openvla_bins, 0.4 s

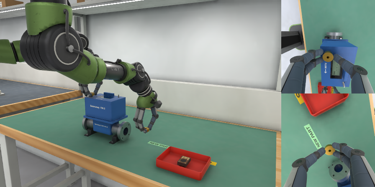R 25 138 867, 0 98 21, -78 13 -61, 16, tips 0 -15 144, 12 18 147, -12 18 146. L -223 -5 970, -3 98 19, 59 -13 79, 24, tips 0 21 145, 12 -21 146, -12 -19 146. Base. Camera 404, 0 -98 -21

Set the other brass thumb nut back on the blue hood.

98 57 142 128 123 128 2 128 128 128 128 128 128 128 128 128 119 130 116 122 131 113 185 128 156 128 128 101 128 128 100 128 128 128 128
